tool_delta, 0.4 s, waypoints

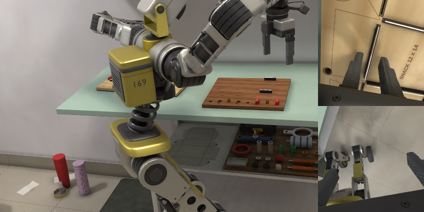R 313 484 1355, 0 100 0, 36 0 -93, 110. L -174 764 2196, 0 100 0, -44 0 -90, 26. Base. Camera 811, -5 41 91, 99 12 0

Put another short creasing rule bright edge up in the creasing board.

R500500500 L656534471500500498500
